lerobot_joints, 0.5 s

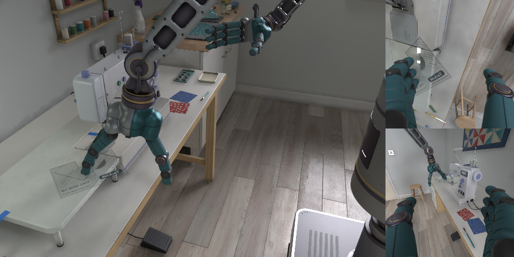R joints 53 53 13 83 52 78 -54, 710 -367 1010, 41 90 -12, 91 -41 2, 202, tips 0 -119 232, 37 116 235, 0 116 235, -37 116 235. L joints -7 58 -30 81 8 30 -2, 848 335 836, 20 5 -98, -95 -22 -21, 202, tips 0 119 232, 37 -117 235, 0 -116 235, -37 -116 235. Torso joints 118. Camera 408 1013 1472, 28 -80 -53, -95 -33 0
{"right_j1.pos": 52.9, "right_j2.pos": 53.5, "right_j3.pos": 13.3, "right_j4.pos": 82.7, "right_j5.pos": 52.1, "right_j6.pos": 77.9, "right_j7.pos": -53.7, "right_grip.pos": 100, "right_thumb_x.pos": 0.0, "right_thumb_y.pos": -119.0, "right_thumb_z.pos": 232.1, "right_index_x.pos": 36.8, "right_index_y.pos": 116.3, "right_index_z.pos": 234.7, "right_middle_x.pos": 0.0, "right_middle_y.pos": 116.3, "right_middle_z.pos": 234.7, "right_ring_x.pos": -36.8, "right_ring_y.pos": 116.3, "right_ring_z.pos": 234.7, "left_j1.pos": -7.2, "left_j2.pos": 58.0, "left_j3.pos": -29.8, "left_j4.pos": 80.8, "left_j5.pos": 8.5, "left_j6.pos": 29.6, "left_j7.pos": -2.3, "left_grip.pos": 100, "left_thumb_x.pos": 0.0, "left_thumb_y.pos": 119.5, "left_thumb_z.pos": 231.9, "left_index_x.pos": 36.8, "left_index_y.pos": -117.1, "left_index_z.pos": 234.6, "left_middle_x.pos": 0.0, "left_middle_y.pos": -116.2, "left_middle_z.pos": 234.7, "left_ring_x.pos": -36.8, "left_ring_y.pos": -115.5, "left_ring_z.pos": 235.1, "t1.pos": 118.5}

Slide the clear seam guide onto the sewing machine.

{"right_j1.pos": 53.0, "right_j2.pos": 53.6, "right_j3.pos": 13.3, "right_j4.pos": 82.5, "right_j5.pos": 52.1, "right_j6.pos": 78.0, "right_j7.pos": -53.7, "right_grip.pos": 100, "right_thumb_x.pos": 0.0, "right_thumb_y.pos": -119.0, "right_thumb_z.pos": 232.1, "right_index_x.pos": 36.8, "right_index_y.pos": 116.3, "right_index_z.pos": 234.7, "right_middle_x.pos": 0.0, "right_middle_y.pos": 116.3, "right_middle_z.pos": 234.7, "right_ring_x.pos": -36.8, "right_ring_y.pos": 116.3, "right_ring_z.pos": 234.7, "left_j1.pos": 4.0, "left_j2.pos": 56.1, "left_j3.pos": -19.6, "left_j4.pos": 75.8, "left_j5.pos": 2.9, "left_j6.pos": 33.1, "left_j7.pos": -24.4, "left_grip.pos": 100, "left_thumb_x.pos": 0.0, "left_thumb_y.pos": 119.6, "left_thumb_z.pos": 231.8, "left_index_x.pos": 36.9, "left_index_y.pos": -117.0, "left_index_z.pos": 234.7, "left_middle_x.pos": 0.0, "left_middle_y.pos": -116.5, "left_middle_z.pos": 234.7, "left_ring_x.pos": -36.9, "left_ring_y.pos": -116.1, "left_ring_z.pos": 234.8, "t1.pos": 118.5}
